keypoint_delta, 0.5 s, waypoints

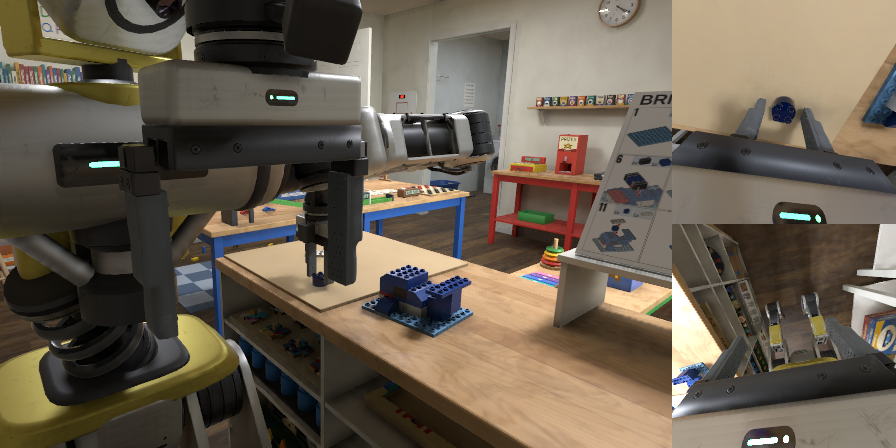R -42 96 247, 0 100 0, -78 0 -63, 110. L -31 314 870, 0 100 0, 63 0 -78, 50. Base. Camera 1144, 0 23 97, 100 -1 0

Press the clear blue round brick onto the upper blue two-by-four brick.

R500500500 L500503500475501531525501468 B500500500
